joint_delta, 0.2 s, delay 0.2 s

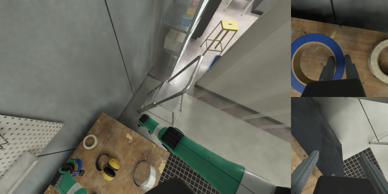R joints -24 35 15 0 -50 23, 331 -56 47, 0 0 -100, 0 -100 0, 80. L joints 45 24 42 -2 -46 7, 308 513 79, 23 27 -94, 77 -64 1, 19. Torso joints 599. Camera 251 -24 910, 33 -15 -93, -43 -90 0

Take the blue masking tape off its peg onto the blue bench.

R500503488500512500500 L499501494498506501481 T452
